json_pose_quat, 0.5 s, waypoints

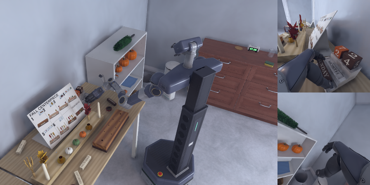R 526 -375 305, 66 -6 -75, 73 -16 66, 70, tips 15 4 125, 24 89 125, 6 90 125, -10 40 66, -21 39 60. L 607 508 63, 52 49 -70, 53 -83 -19, 88, tips 15 9 123, 21 -84 127, 4 -105 125, -13 -103 121, -28 -95 107. Base. Camera -832 1119 1355, 61 -49 -63, -59 -81 6
{"right": {"position": [0.526, -0.375, 0.305], "rotation": [0.251, 0.719, 0.598, 0.250], "gripper": 0.070, "thumb": [0.015, 0.004, 0.125], "index": [0.024, 0.089, 0.125], "middle": [0.006, 0.090, 0.125], "ring": [-0.010, 0.040, 0.066], "little": [-0.021, 0.039, 0.060]}, "left": {"position": [0.607, 0.508, 0.063], "rotation": [0.191, -0.894, -0.224, -0.337], "gripper": 0.088, "thumb": [0.015, 0.009, 0.123], "index": [0.021, -0.084, 0.127], "middle": [0.004, -0.105, 0.125], "ring": [-0.013, -0.103, 0.121], "little": [-0.028, -0.095, 0.107]}, "base": [0.000, 0.000, 0.000]}

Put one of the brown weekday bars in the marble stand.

{"right": {"index": [0.024, 0.090, 0.125], "little": [-0.021, 0.039, 0.059]}, "left": {"position": [0.610, 0.512, 0.053], "rotation": [0.187, -0.894, -0.230, -0.337], "gripper": 0.074, "thumb": [0.014, -0.008, 0.126], "index": [0.021, -0.083, 0.127], "middle": [0.004, -0.092, 0.126], "ring": [-0.012, -0.095, 0.122], "little": [-0.028, -0.096, 0.107]}}
